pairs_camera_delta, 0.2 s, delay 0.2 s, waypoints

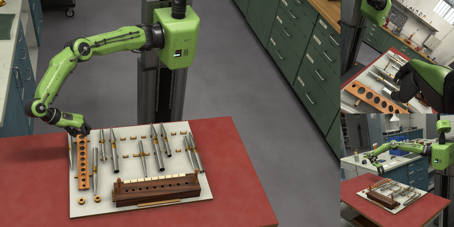R -365 80 1526, 10 68 73, 97 -22 7, 26, tips 15 26 124, 24 67 126, 7 67 125, -10 40 66. Base. Camera 2167, 6 -73 -68

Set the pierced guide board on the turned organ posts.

position x=-1 y=+13 z=+12 rotation rx=-0.1 ry=+0.4 rz=-0.1 grip=+1 thumb thumb_x=+0 thumb_y=+0 thumb_z=+0 index index_x=+0 index_y=+0 index_z=+0 ring ring_x=+0 ring_y=+0 ring_z=+0 | base forward=+0 left=+0 turn_left=+0.0
